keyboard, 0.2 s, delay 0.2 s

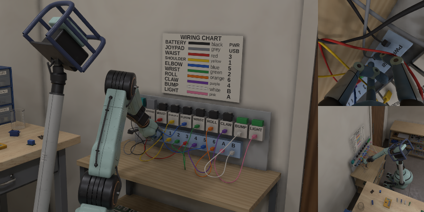R -5 573 1822, 39 68 62, 37 -73 57, 25, tips 0 28 102, 14 9 147, -15 8 147. Base. Camera 652, 0 22 98, 100 -1 0

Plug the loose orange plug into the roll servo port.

> a7 r14 s13
